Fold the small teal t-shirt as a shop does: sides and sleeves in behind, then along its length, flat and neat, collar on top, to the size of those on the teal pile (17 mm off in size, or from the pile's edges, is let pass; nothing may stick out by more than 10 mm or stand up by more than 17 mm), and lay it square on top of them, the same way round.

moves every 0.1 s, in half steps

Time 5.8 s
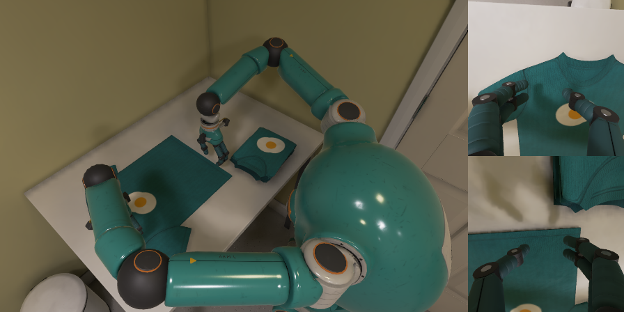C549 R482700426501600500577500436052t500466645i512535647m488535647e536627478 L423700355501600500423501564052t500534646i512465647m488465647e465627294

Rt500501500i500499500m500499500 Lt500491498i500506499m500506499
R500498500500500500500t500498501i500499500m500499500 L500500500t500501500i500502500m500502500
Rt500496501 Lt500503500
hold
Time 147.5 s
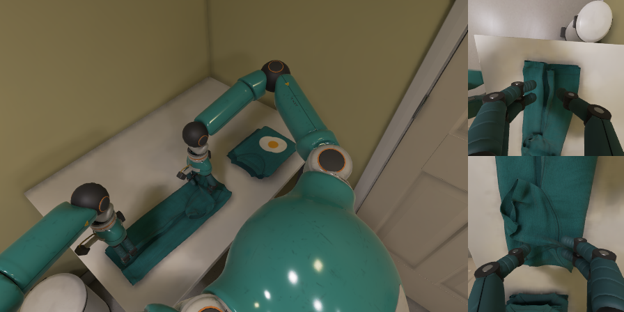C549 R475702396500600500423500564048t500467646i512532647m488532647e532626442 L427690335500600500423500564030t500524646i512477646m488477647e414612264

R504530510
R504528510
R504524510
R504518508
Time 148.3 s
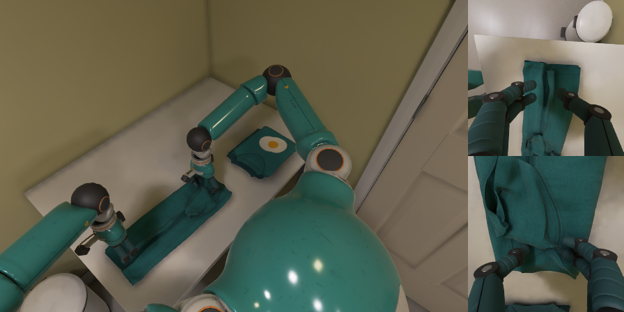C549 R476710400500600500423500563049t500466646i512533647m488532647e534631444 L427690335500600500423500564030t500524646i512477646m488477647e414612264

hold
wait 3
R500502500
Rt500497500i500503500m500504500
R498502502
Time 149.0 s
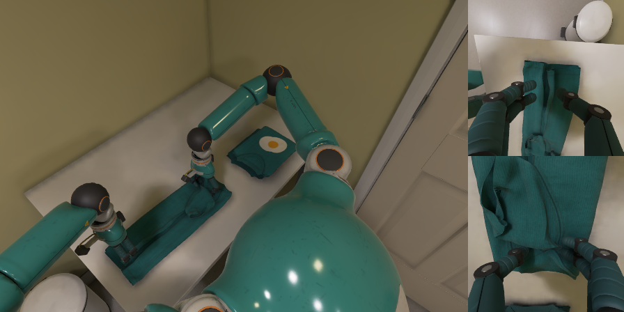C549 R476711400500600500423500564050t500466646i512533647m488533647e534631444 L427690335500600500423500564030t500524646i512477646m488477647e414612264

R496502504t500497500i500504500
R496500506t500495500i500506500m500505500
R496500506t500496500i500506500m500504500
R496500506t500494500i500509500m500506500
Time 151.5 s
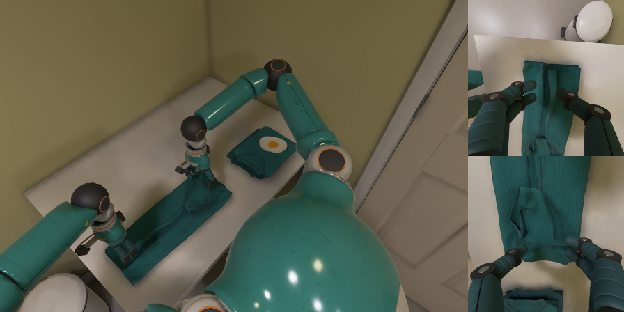C549 R473699399500600500423500564059t500462646i512538647m488538647e534625442 L427690335500600500423500564030t500524646i512477646m488477647e414612264

R496480476t500504500
R498484480t500501500
R500490488t500504500i500497500m500497500
Rt500499500i500499500m500499500
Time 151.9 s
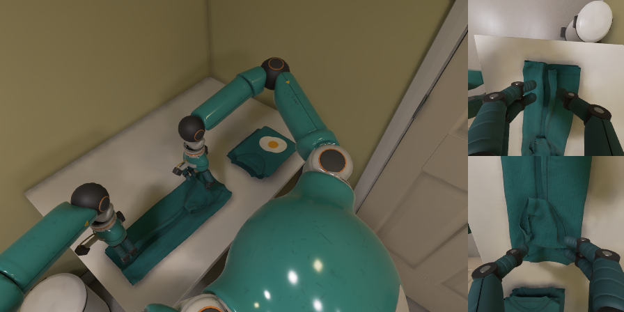C549 R473695395500600500423500564055t500464646i512535647m488536647e531623441 L427690335500600500423500564030t500524646i512477646m488477647e414612264

R500500500
Ri500501500m500501500
Rt500501500i500499500m500499500
R494502504500500498500t500505499i500497499m500497499
R488504506498500498500t500503500i500497500m500497500
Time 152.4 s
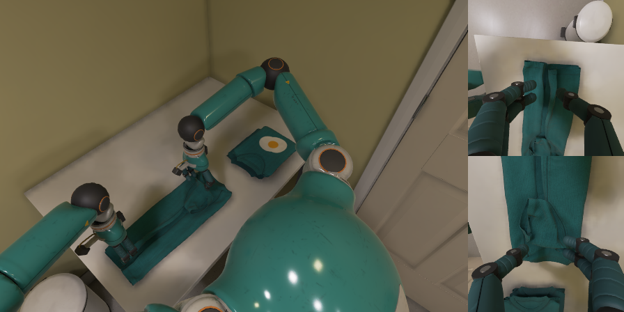C549 R472695395500600500423500564052t500465645i512534646m488534647e531624440 L427690335500600500423500564030t500524646i512477646m488477647e414612264

R486506508498500498500t500504500i500497500m500496500
R484508510498500496500t500509498i500492499m500492499
R482510510498500496500t500501500i500499500m500499500
R482512510496500496500t500507498i500494499m500494499
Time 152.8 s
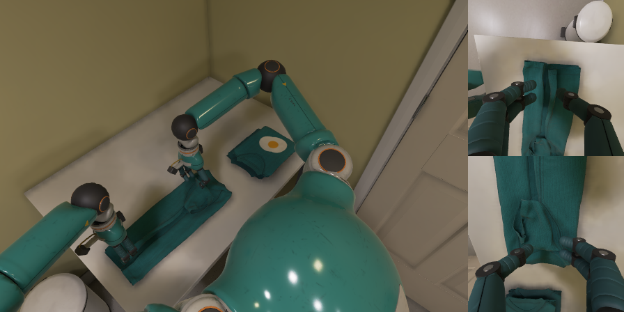C549 R469697397503600498423504564040t500472644i512529646m488528646e529625440 L427690335500600500423500564030t500524646i512477646m488477647e414612264

R486514510496500496500t500501501i500498501m500498501
R488516510496500496500t500503501i500496501m500496501
R488518506496500496500t500502502i500497501m500496501
R492518504496500496500t500504501i500495500m500495500
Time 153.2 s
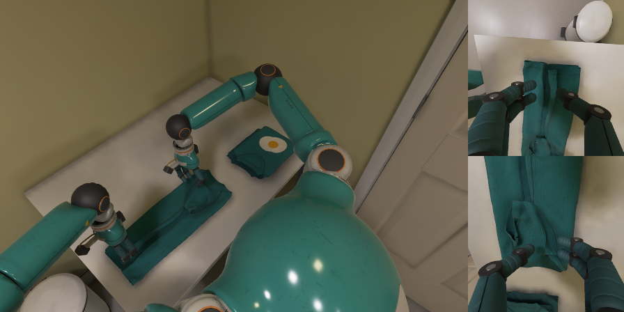C549 R466700399506600495423508563035t500474645i512526647m488525647e526629440 L427690335500600500423500564030t500524646i512477646m488477647e414612264

R496520502t500505500i500495500m500495500
R498520502t500506498i500495499m500495499
R500522500500500498500t500502500i500498500m500498500
R500522500i500499500
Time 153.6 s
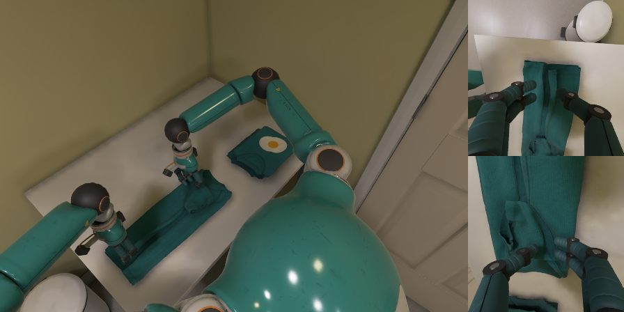C549 R465705399508599494423510563024t500480645i512521646m488520646e525631440 L427690335500600500423500564030t500524646i512477646m488477647e414612264

R500522500
R500522500e498504500
R500520500498500500500
R498516500
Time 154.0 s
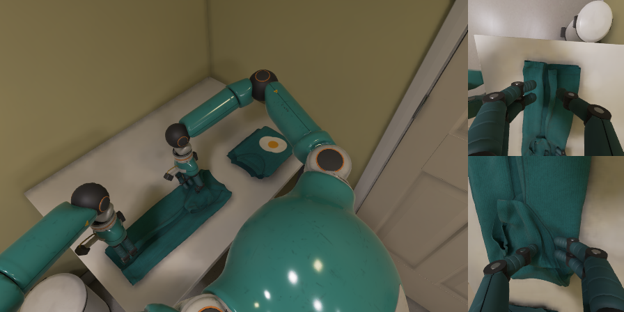C549 R466709399509599493423511563025t500479646i512521646m488520647e524633440 L427690335500600500423500564030t500524646i512477646m488477647e414612264

R500510500
hold
hold
R502502498502500500500t500496500i500504500m500504500
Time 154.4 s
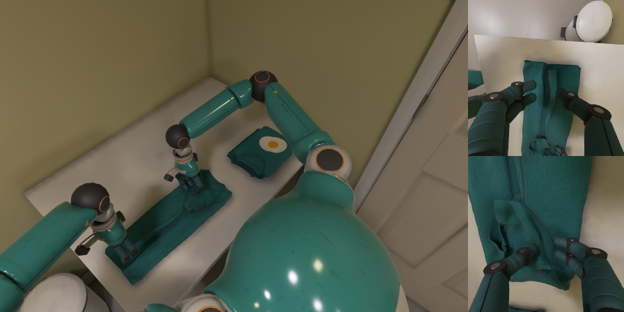C549 R465710399508599493423511563025t500479646i512520646m488520647e524634440 L427690335500600500423500564030t500524646i512477646m488477647e414612264

R506502496502500502500i500505501m500505500
R508502494502500502500t500493500i500509501m500509500
R508502494502500502500t500497500m500507500
R506502494502500502500t500493500i500511500m500511500
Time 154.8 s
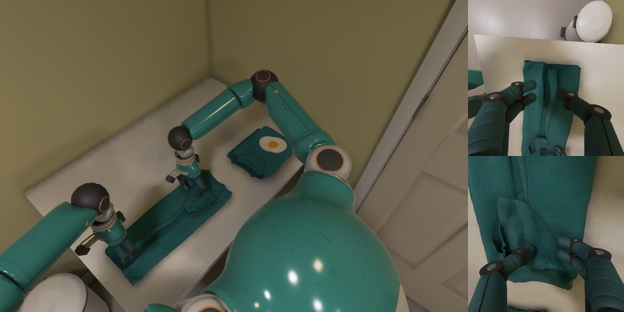C549 R467710398507600495423509563036t500473646i512526647m488526646e525633440 L427690335500600500423500564030t500524646i512477646m488477647e414612264

R506502494502500502500t500496500i500508500m500508500
R506502496t500490499i500512499m500512499
R506502496500500502500t500492500m500508500
R506502496t500490499i500514499m500512499
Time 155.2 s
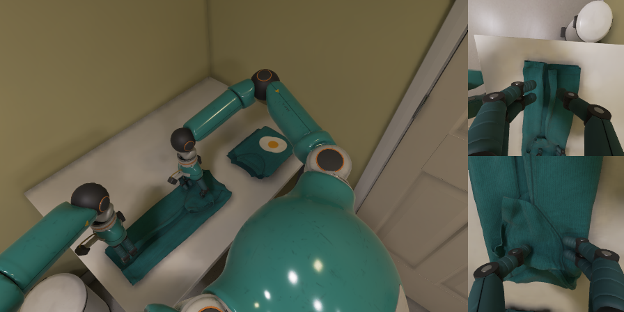C549 R468711397505600496423507563054t500465645i512535646m488537646e526633440 L427690335500600500423500564030t500524646i512477646m488477647e414612264

R506502496502500502500t500495500i500511500m500510500
R506502496t500494500i500513499m500512499
R506500494t500494501i500512500m500510500
R506500496t500492501i500512500m500510500
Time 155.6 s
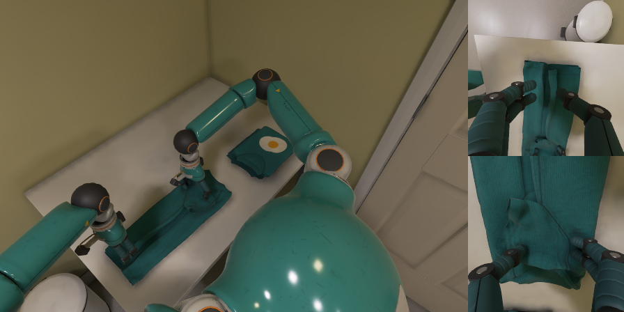C549 R469711396504600497423505563069t500460645i512545645m488546645e526633440 L427690335500600500423500564030t500524646i512477646m488477647e414612264

R506502496t500494500i500510500m500507500
R506502494500500500500t500494500i500509500m500507500
R506502494t500493500i500509500m500507500
R506500496502500500500
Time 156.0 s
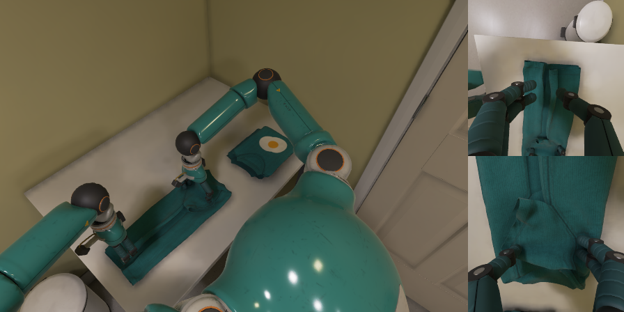C549 R471711395504600497423505564086t500452646i512555646m488555646e527632441 L427690335500600500423500564030t500524646i512477646m488477647e414612264

R506500496t500494500i500507500m500506500
R506502496500500500500t500495500i500506500m500504500
R506502494t500494500i500506500m500500501
R506500494t500494500i500505500
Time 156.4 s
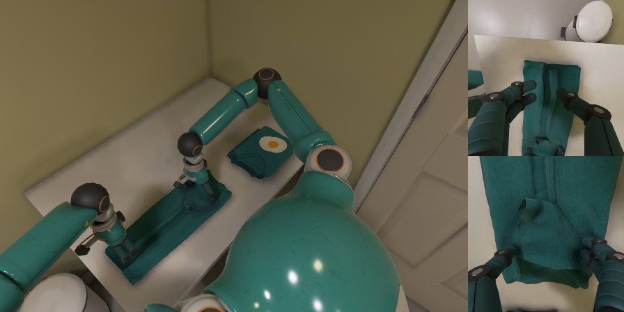C549 R472711393503600498423504564101t500444646i512563646m488561646e527632441 L427690335500600500423500564030t500524646i512477646m488477647e414612264

R506500494500500500500t500493500i500506500m500500501
R506502496t500494499i500505499m500502500
R504502496m500502500
R504502498500500500500i500501500
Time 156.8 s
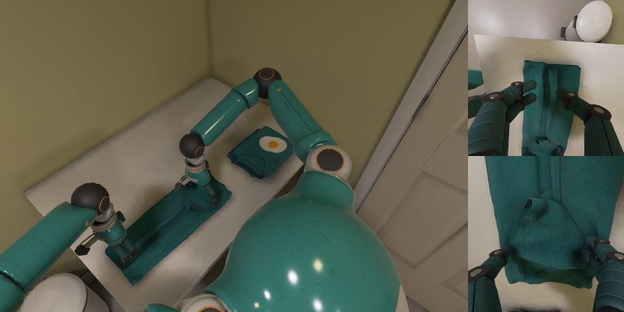C549 R473711393503600498423504564110t500438646i512567646m488563646e527632441 L427690335500600500423500564030t500524646i512477646m488477647e414612264

R502500498t500499500i500499500
Ri500497501
Ri500496501m500499501
Rt500501501m500498501
R500498500t500505501i500494502m500495501 L500500502500502500500
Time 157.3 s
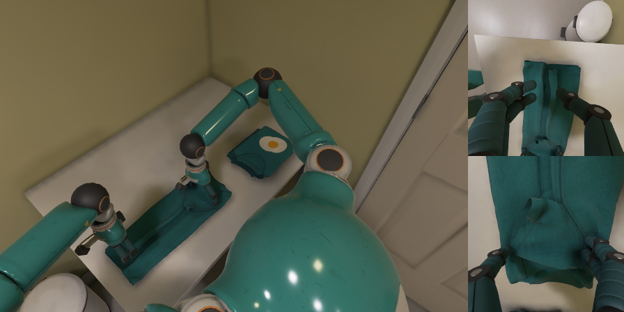C549 R474711392503600498423504564111t500437646i512566646m488563647e527632441 L427690335500600500423500564030t500524646i512477646m488477647e414612264

R500494500t500509501i500492502m500492501 L500498504500504500500
R500490500t500510501i500491502m500492501 L500498506500506500500
R500488500t500506501 L502498510500508500500
R500486500t500502500i500497500m500498500 L502498512500508500500
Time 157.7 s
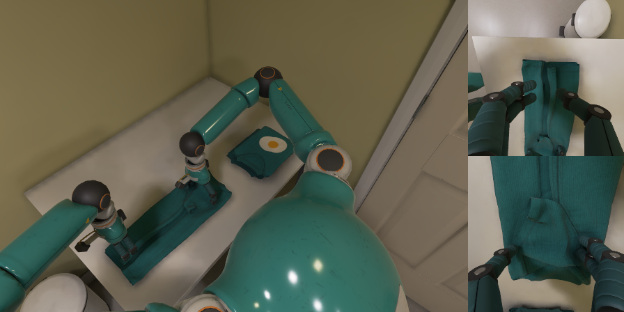C549 R474709392503600498423504564094t500446647i512558648m488556648e527631441 L427690337500600500426500567030t500524646i512477646m488477647e414612265

R500486500t500498500 L502498514500508500500
R500486500t500490499i500505499m500507499 L504498516500510500500
R500486500t500491499i500505499e502488498 L504498518500510500500
R500484500e502488498 L506500520500510500500
